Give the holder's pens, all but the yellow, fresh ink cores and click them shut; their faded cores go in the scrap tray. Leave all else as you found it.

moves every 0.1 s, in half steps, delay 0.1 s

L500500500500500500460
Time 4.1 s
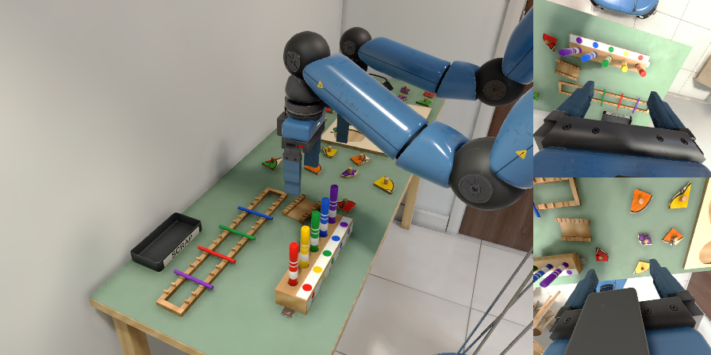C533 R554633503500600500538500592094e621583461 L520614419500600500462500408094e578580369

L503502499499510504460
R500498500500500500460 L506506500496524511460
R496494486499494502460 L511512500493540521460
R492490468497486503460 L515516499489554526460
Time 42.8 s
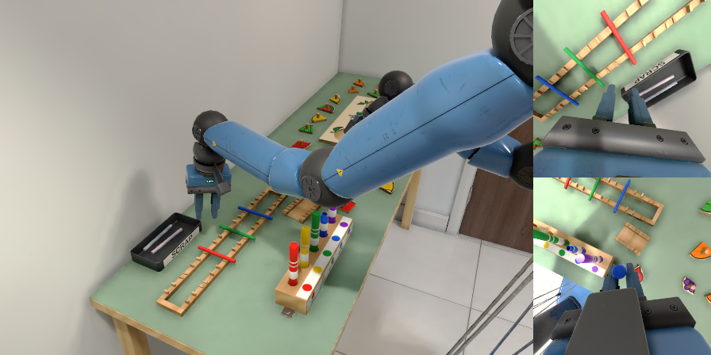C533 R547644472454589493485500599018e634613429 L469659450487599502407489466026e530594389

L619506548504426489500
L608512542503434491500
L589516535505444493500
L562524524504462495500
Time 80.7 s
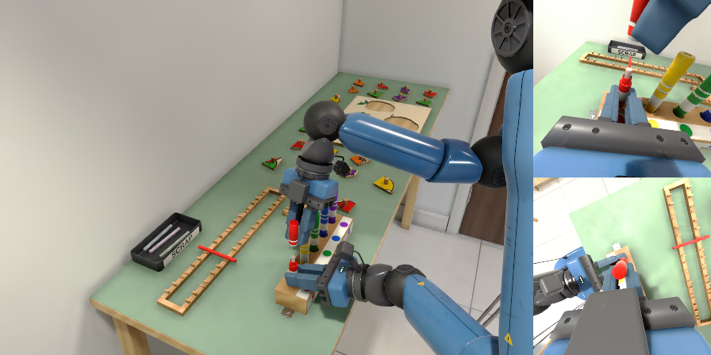C533 R517641406480594473420501561017e607604417 L514663405414529542544500590016e576610310

hold
hold
R495486513 L499498502500500500511
R487474531498498499500
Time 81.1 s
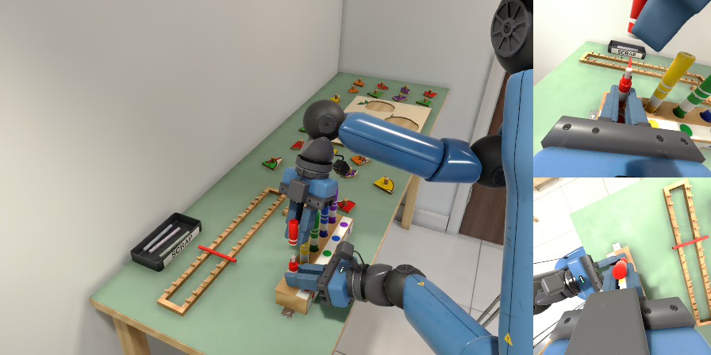C533 R517640406480594473420501561017e606603417 L514663405414529542544500590016e576610310

R478484556494496498500
R471504579492496497500
R465512594492498499500
R465516600491500501500 L501496498501500503500
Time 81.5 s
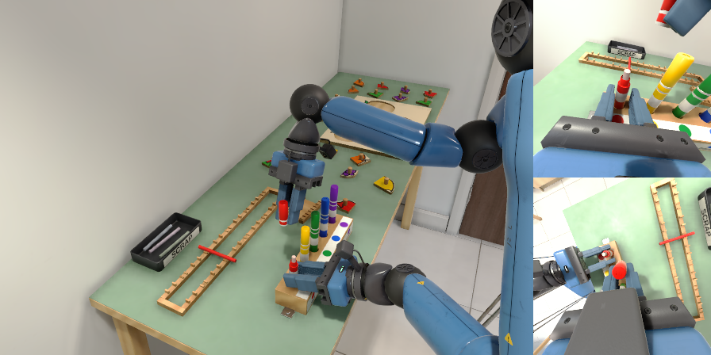C533 R511638419482593468419505558017e600599422 L514663405414529542544500590027e576610310

R467516601492500506500 L503470499508500513500
R468514597495502509500 L503444499514500526500
R472512588497504509500 L503436497515500531500
R478510575499504510500 L503442497514500528500
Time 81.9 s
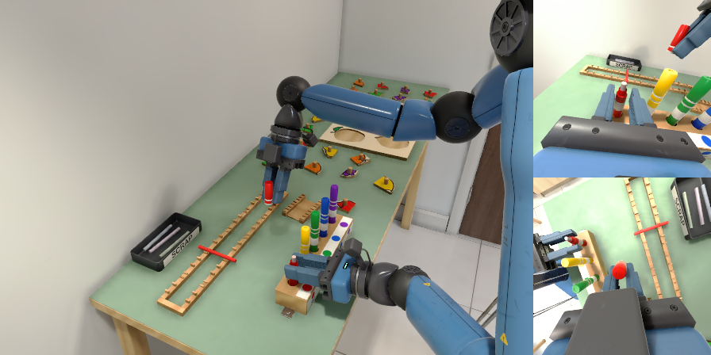C533 R504642441478590462419505559017e593590434 L514655405411515543544500590027e575609309

R482508557501504509500 L503464499509500518500
R488506540500504506500 L502488501502500505479
R495502521501502504500
L500498500
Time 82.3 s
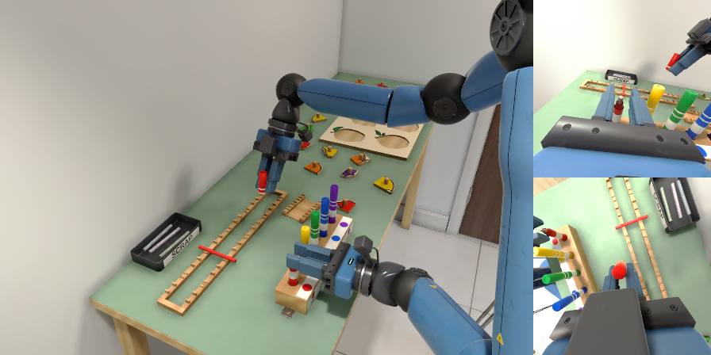C533 R501644453472588462420501561017e589584442 L515649405410504544544500590027e574609309

R500500500
hold
hold
L500496500
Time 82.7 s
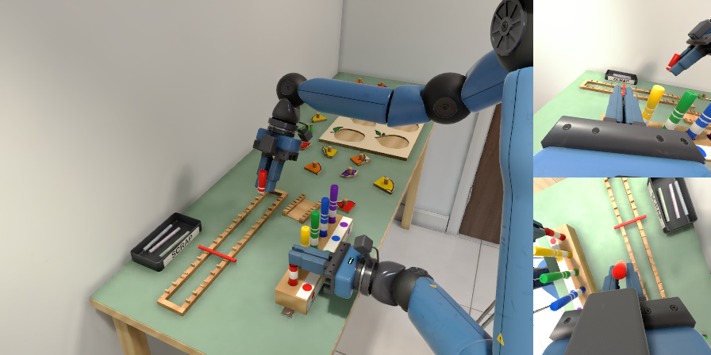C533 R500644453472588463420500561017e589584442 L515649405410504544544500590007e574609309

L500476500499500502497
L500452500
L500430500
L501412498
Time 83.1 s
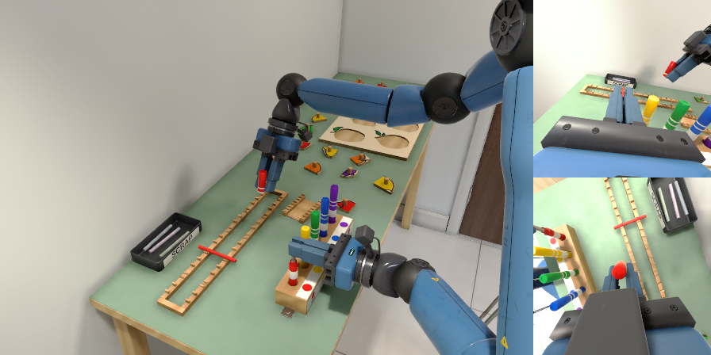C533 R500644453472588463420500561017e589584442 L514641405410504543544501590007e574608307

L500404500
L495410502503498499500
L467444510513482494500
L437482516522466486500
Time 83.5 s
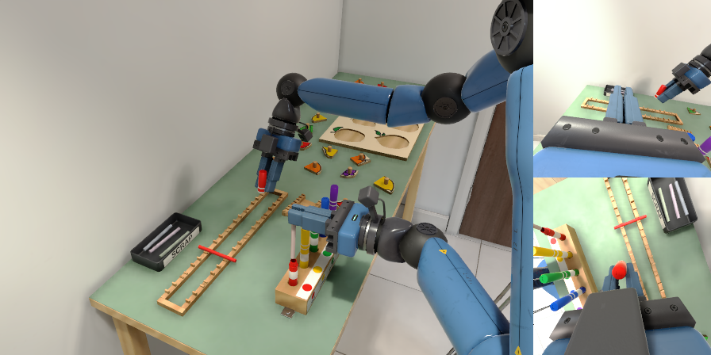C533 R500644453472588463420500561017e589584442 L513622405409504541541498591007e575606302

L415514525525458477500
L403536530526454469500
L400548531525454464500
L402552532525458464500
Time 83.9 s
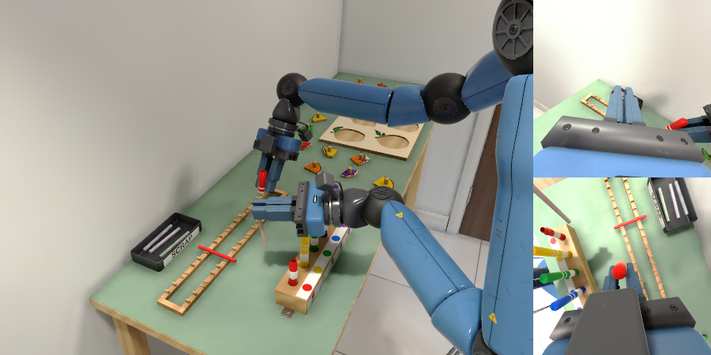C533 R500644453472588463420500561017e590584442 L494626411402517513508476597007e577614323

L402554532524462462500
L404554532523464459500
L406554533521468457500
L407556535524470455500
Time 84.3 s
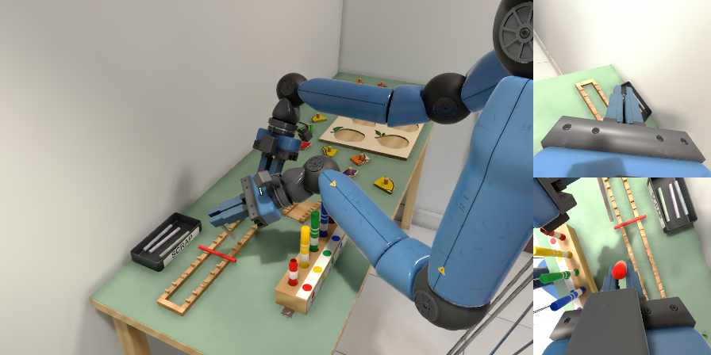C533 R500644453472589463420500561017e590584442 L472638417411544491472462588007e567616351

L409556536525474452500
L411556537528476449500
L413556537533478448500
L415554538537482447500
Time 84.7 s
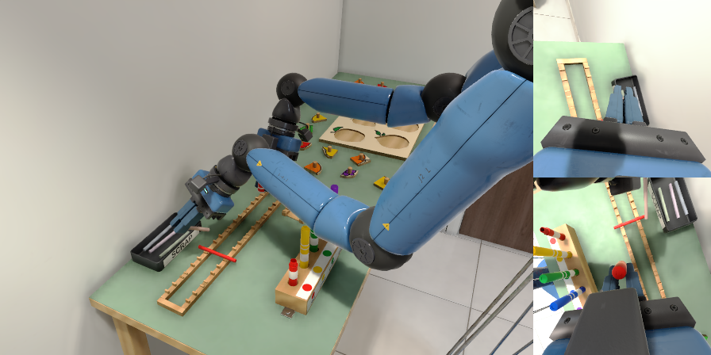C533 R500644453472588463420500561017e590584442 L452650425435575488442461572007e547610371

L427548534542484453500
L441542528541486461500
L462538518534488474500
L479532512525490483500
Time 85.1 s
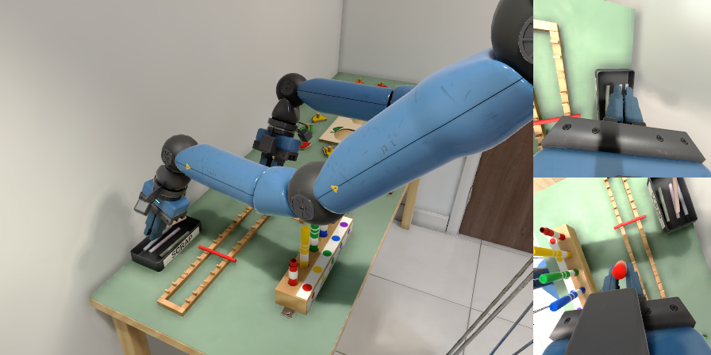C533 R500644453472588463420500561017e589584442 L436660432462592506423464553007e524595381

L494520506513496492500
hold
L503502499502500501500
hold
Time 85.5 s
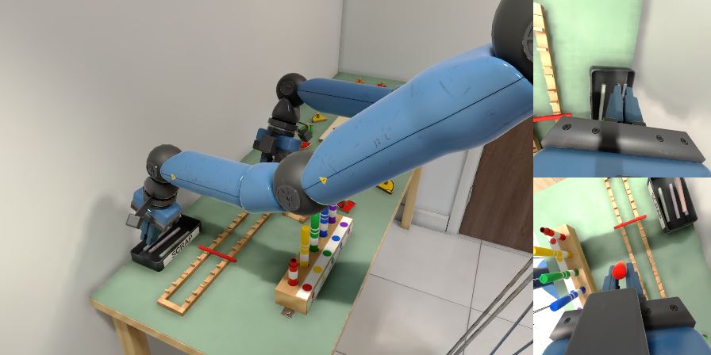C533 R500644453472588463420500561017e589584442 L435664433466593513419464547007e518591381

L501502498
L501518498500498500500
L501536496500496500500
L501540496500496500500
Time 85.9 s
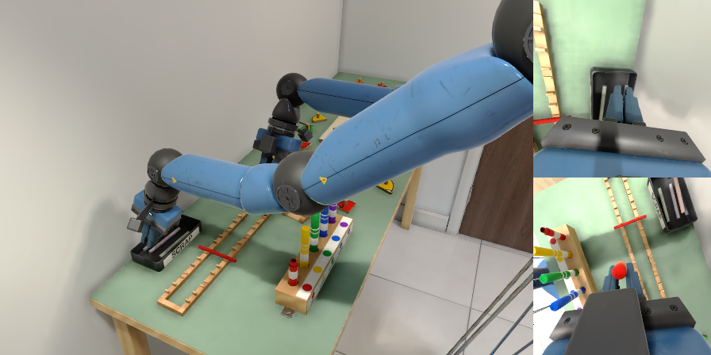C533 R500644453472588463420500561017e589584442 L435667433466593513419464546007e518591381

L501534496500496500511
L501520496
hold
hold
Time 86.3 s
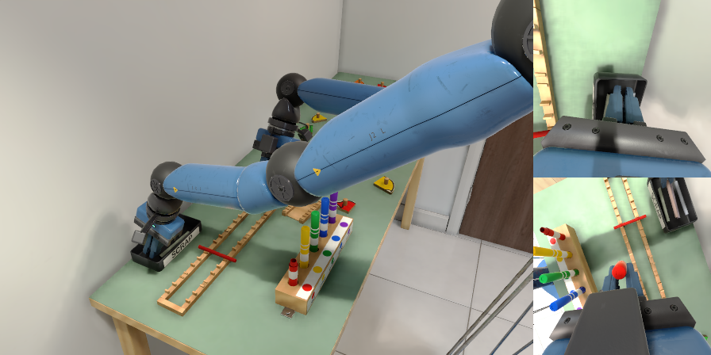C533 R500644453472588463420500561017e589584442 L435673432466593513418464544015e516588382

L500494500
L500478500
L502458501500498500508
L509444499501490496500
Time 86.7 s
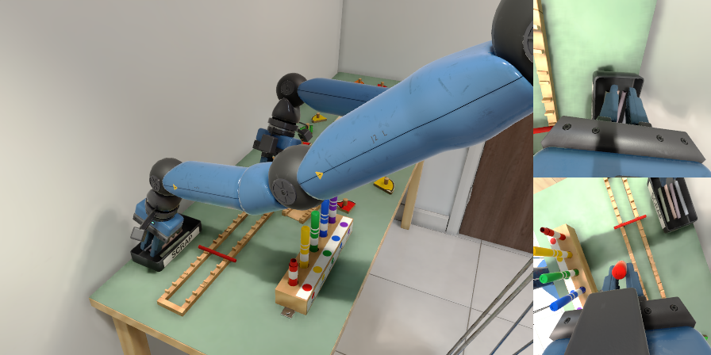C533 R500644453472588463420500561017e589584442 L435670432466593513418464544024e517589382

L522442497503478491500
L546464495508456484500
L570488493512436477500
L584500491513428475500
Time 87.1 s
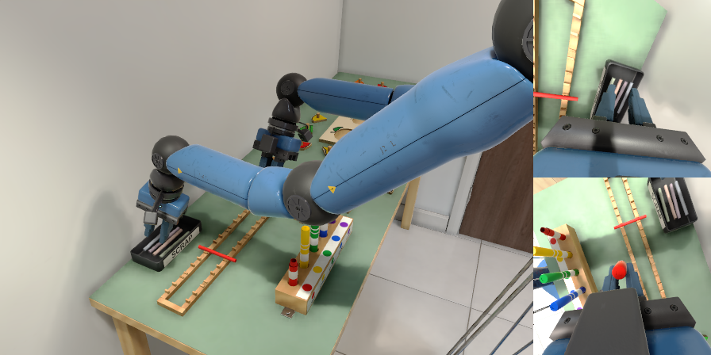C533 R500644453472588463420500561017e589584442 L442660431472595509407470520026e522595379

L586504490510424476500
L589506488510422478500
L591504487507420479500
L592506485505420480500
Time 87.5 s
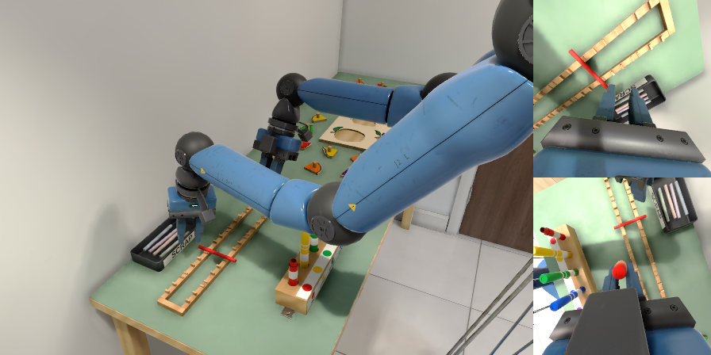C533 R500644453472588463420500561017e589584442 L461661429484599505408487463026e531602376

L589506488504424482500
L580508488503432486500
L569512490502442488500
L548520491501460492500
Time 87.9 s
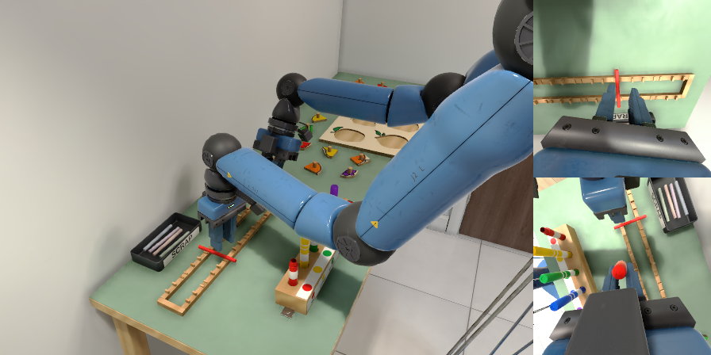C533 R500644453472588463420500561017e589584442 L479662426494600502440498420026e541607372

L527526495499478496500
L511522498501490498500
L504512499
hold
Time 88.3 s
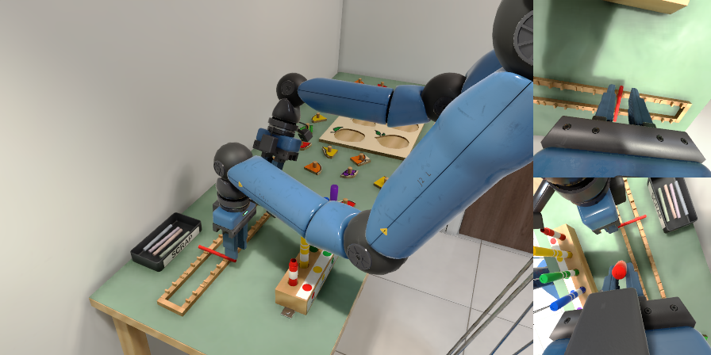C533 R500644453472588463420500561017e589584442 L485667425497600502453500412026e545609369

L500500500
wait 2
L500516500500496500500
L501534503500494500500
L502540501500496500500
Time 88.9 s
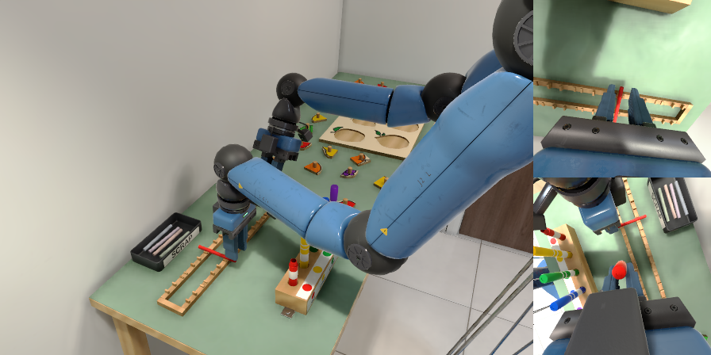C533 R500644453472588463420500561017e589584442 L485668426497600502454500411026e545609369

L500534500500498500481
L500518500
L500504500
hold
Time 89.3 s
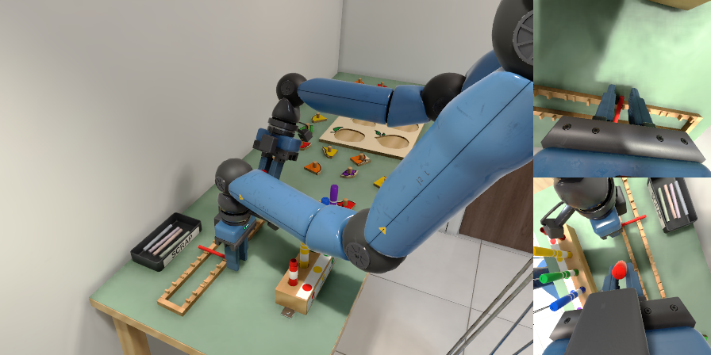C533 R500644453472588463420500561017e589584442 L485676426497600501456500410026e544609370

hold
hold
L500496500
L500476500500500500497
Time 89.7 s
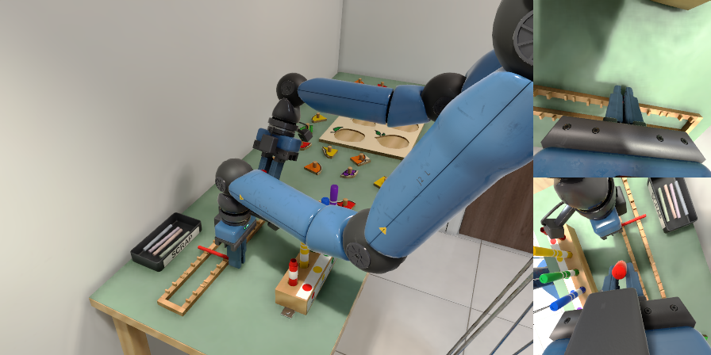C533 R500644453472588463420500561017e589584442 L485676426497600502456500410007e544609370

L501452498499504504500
L505440493490524518500
L509438486483544532500
L514442479475558542500
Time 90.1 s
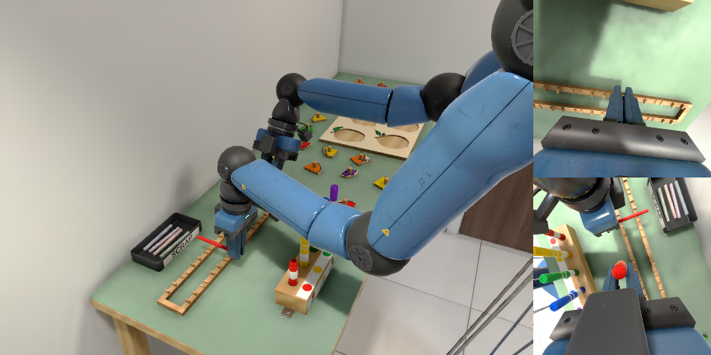C533 R500644453472588463420500561017e589584442 L485667425491600499449494414007e547610369

L517448476470564549500
L519450477466566548500
L519450477463566546500
L521450476459566545500
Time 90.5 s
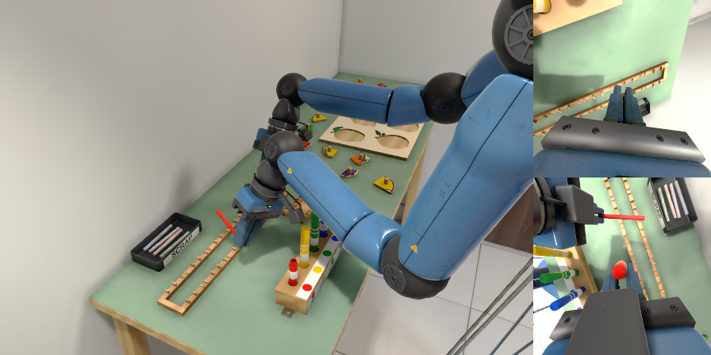C533 R500644453472588463420500561017e589584442 L489655421456589491425458449007e559615361

L523450476457564544500
L524450479453562545500
L526450479451560544500
L526452479447558543500
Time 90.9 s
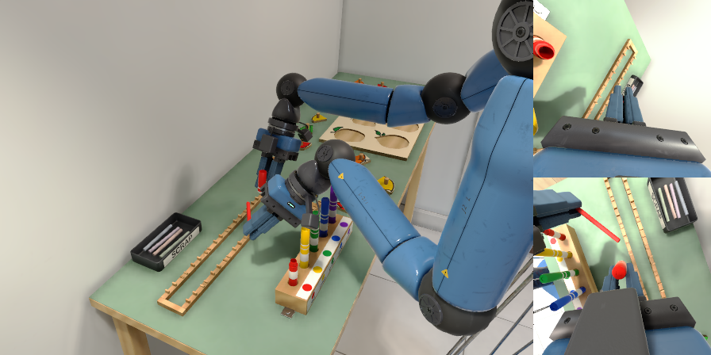C533 R500644453472588463420500561017e589584442 L493644416426567494433426504007e570617347

L528452480445556542500
L530454481443552544500
L532454481442550545500
L534456482442548545500
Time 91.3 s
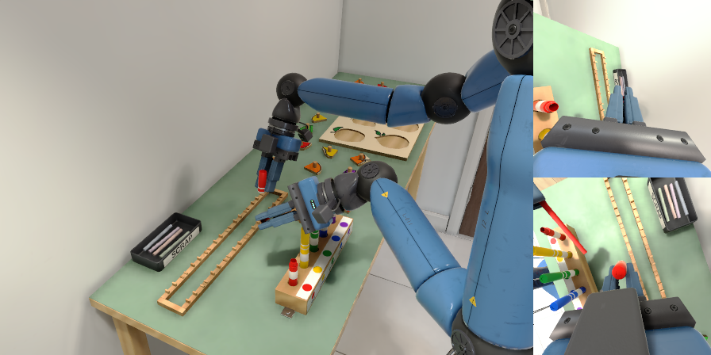C533 R500644453472588463420500561017e589584442 L500633411409540507471424558007e575615330

L534458482439544547500
L535462485439540549500
L537466485439538547500
L534476487446532540500
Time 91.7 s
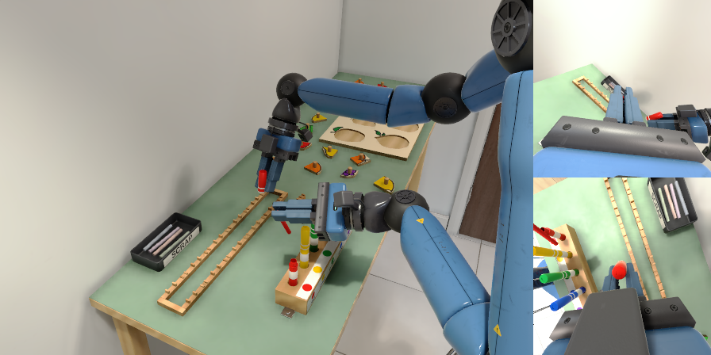C533 R500644453472588463420500561017e589584442 L507624407405515526518457588007e575611313

L529488489457526534500
L522502493469518521500
L515512494481510512500
L507514498
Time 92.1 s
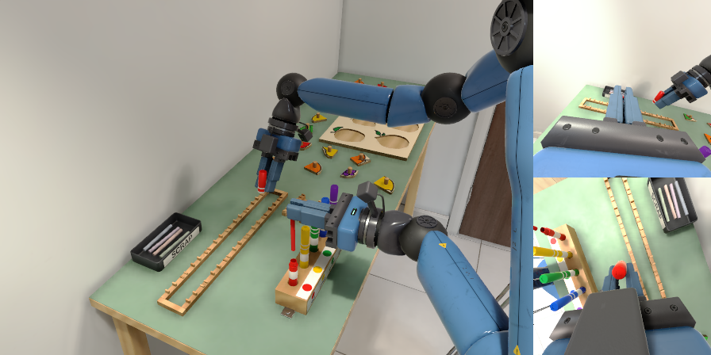C533 R500644453472588463420500561017e589584442 L514621405409504542542495591007e575606302

L500510500
L500504500500500500500
L500500500
hold
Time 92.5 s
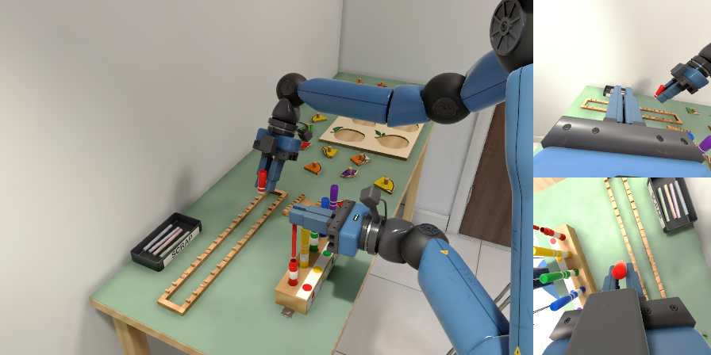C533 R500644453472588463420500561017e589584442 L515623405410503544544500590007e574605301

hold
L500504500
L501508498
L501514498
L500518500
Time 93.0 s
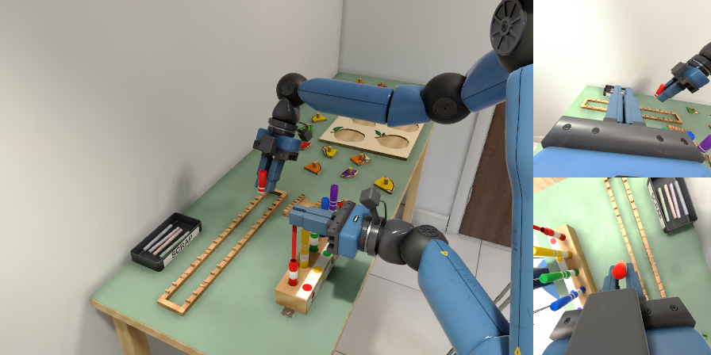C533 R500644453472588463420500561017e589584442 L515624405410503544544500590007e574605301

L500514500
hold
hold
hold
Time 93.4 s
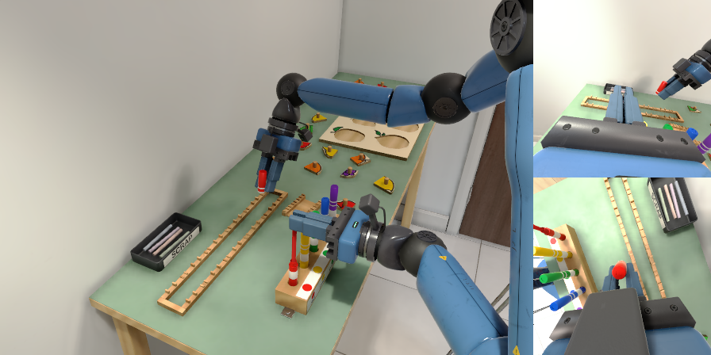C533 R500644453472588463420500561017e589584442 L515627405410503544544500590007e574606302

L500516500
L500534500
L500550500
L500562500
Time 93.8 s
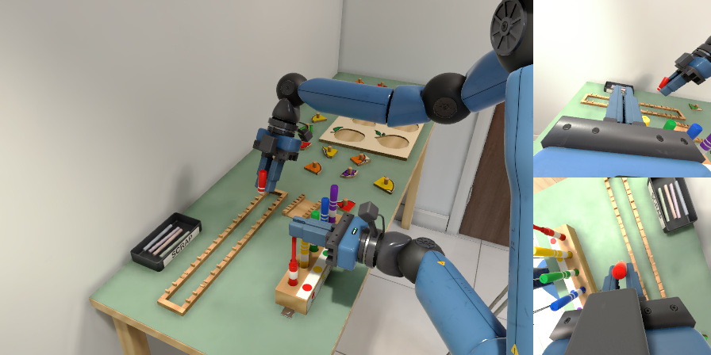C533 R500644453472588463420500561017e589584442 L514632405410503544544500590007e574606303

L500564500
L500560500
L500546500
L500530500500500500521
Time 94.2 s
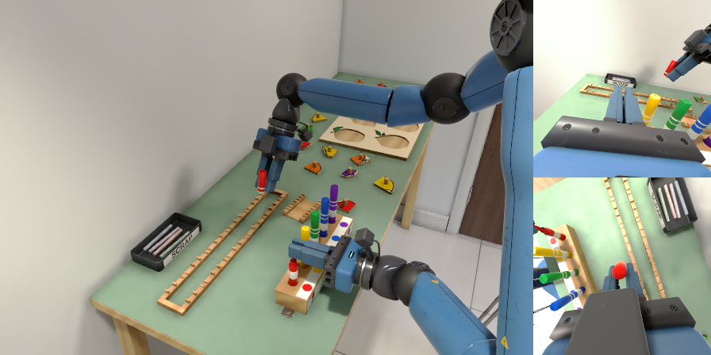C533 R500644453472588463420500561017e589584442 L514646405410503544544500590007e574608307

hold
hold
L502500501
hold
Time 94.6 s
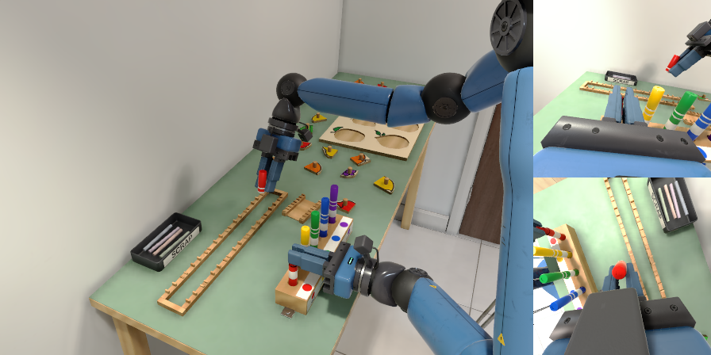C533 R500644453472588463420500561017e589584442 L514648405410503544544500590016e574609309

L500500500
R501498496 L498502499499500497500
R507496475499498496500 L500516500495500490500
R515492452501496492500 L500534500493500485500
